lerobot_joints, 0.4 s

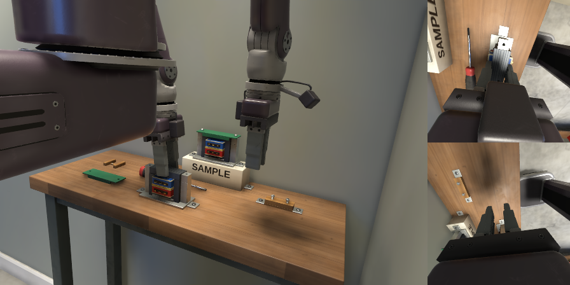R joints 11 32 23 112 -1 13 -101, 386 -255 145, 0 0 -100, -100 0 0, 24. L joints -31 42 36 83 24 16 -82, 396 -43 78, 0 -13 -99, -100 0 0, 32. Torso joints 845. Base. Camera -141 -394 323, 88 39 -27, 42 -90 7
{"right_j1.pos": 11.3, "right_j2.pos": 32.2, "right_j3.pos": 23.0, "right_j4.pos": 111.6, "right_j5.pos": -0.7, "right_j6.pos": 13.4, "right_j7.pos": -100.8, "right_grip.pos": 25, "left_j1.pos": -31.1, "left_j2.pos": 42.1, "left_j3.pos": 36.0, "left_j4.pos": 82.8, "left_j5.pos": 23.9, "left_j6.pos": 16.4, "left_j7.pos": -82.0, "left_grip.pos": 34, "t1.pos": 844.8, "forward.pos": 0.0, "left.pos": 0.0, "turn_left.pos": 0.0}

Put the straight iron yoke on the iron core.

{"right_j1.pos": 11.3, "right_j2.pos": 32.2, "right_j3.pos": 22.9, "right_j4.pos": 111.5, "right_j5.pos": -0.6, "right_j6.pos": 13.5, "right_j7.pos": -100.8, "right_grip.pos": 25, "left_j1.pos": -31.2, "left_j2.pos": 42.5, "left_j3.pos": 36.1, "left_j4.pos": 82.6, "left_j5.pos": 23.9, "left_j6.pos": 16.0, "left_j7.pos": -81.9, "left_grip.pos": 49, "t1.pos": 844.8, "forward.pos": -0.2, "left.pos": 0.0, "turn_left.pos": 0.0}
